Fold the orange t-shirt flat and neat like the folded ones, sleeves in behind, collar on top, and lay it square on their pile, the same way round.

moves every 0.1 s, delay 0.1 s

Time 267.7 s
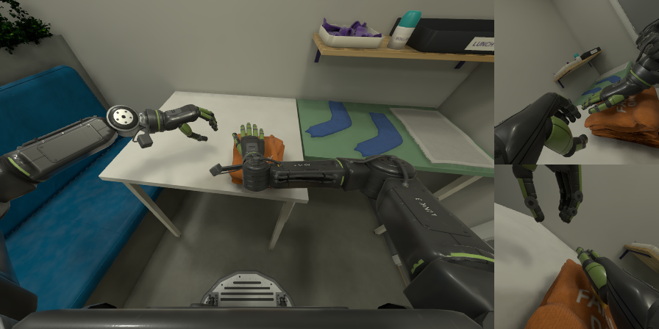C548 R500608358498586550496450586029t555604574i526643597m504653602r482645597l460623585e579575307 L468584360552582525432557454031t515477624i521430625m504430625r487430622l473428609e380561279 E500549

R501514497
R501514498
R500513498
R500511498e498503499
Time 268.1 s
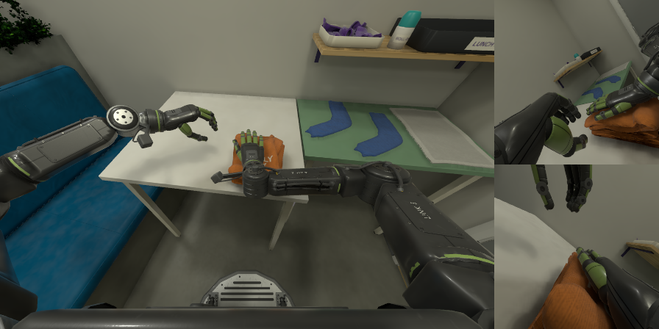C548 R500616357498586550496450586029t555604574i526643597m504653602r482645597l460623585e579579306 L468584360552582525432557454031t515477624i521430625m504430625r487430622l473428609e380561279 E500549

R501508499
R501505500
R501504499
R501502499
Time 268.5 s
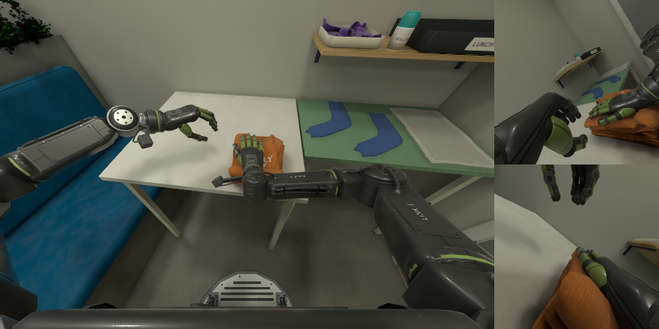C548 R500619357498586550496449586029t555604574i526643597m504653602r482645597l460623585e579581305 L468585360552582525432557454031t515477624i521430625m504430625r487430622l473428609e380561279 E500549

hold
hold
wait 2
Re499508497
Re500522490
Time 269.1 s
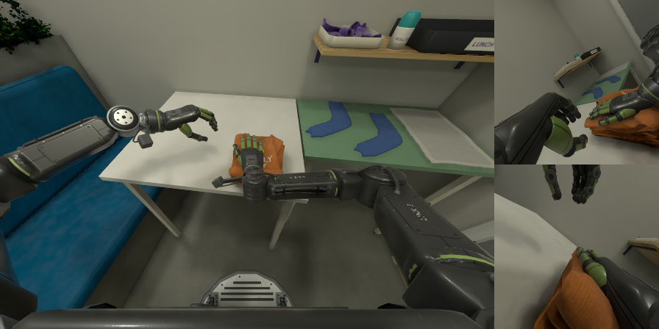C548 R500620357498586550496450586029t555604574i526643597m504653602r482645597l460623585e579581305 L468585360552582525432557454031t515477624i521430625m504430625r487430622l473428609e380561279 E500549

Rt501500500e499531484
Re497533481
R501499500e494533479
R502499500500501500500e492532478
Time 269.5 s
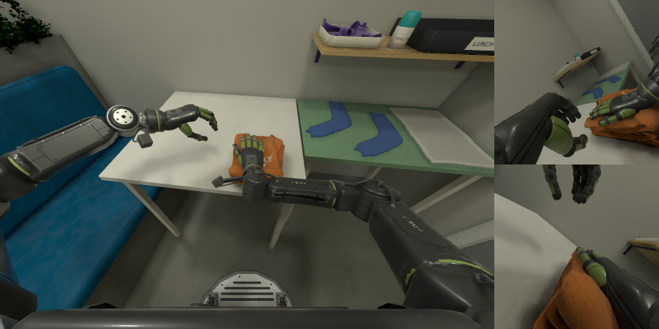C548 R500620357498587550496450586029t556604574i526643597m504653602r482645597l460623585e578593299 L468584360552582525432557454031t515477624i521430625m504430625r487430622l473428609e380561279 E500549

Re490530478
R501500499t499500501e488530477
Re486529475
R502499500t500500501e485525476
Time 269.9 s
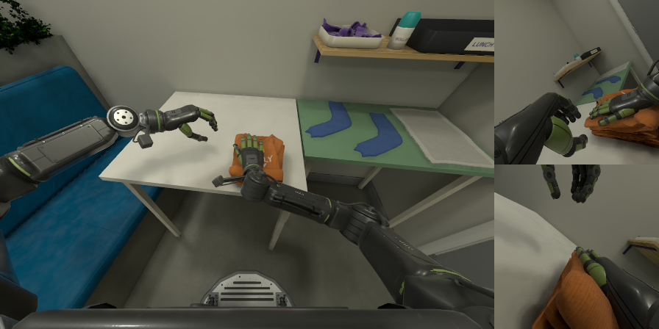C548 R500620357498587550496450587029t556604574i526643597m504653602r482645597l460623585e574607289 L468585360552582525432557454031t515477624i521430625m504430625r487430622l473428609e380561279 E500549

R502496500t501500500e490514486
R501492499
R500486499
R501482499t499501500
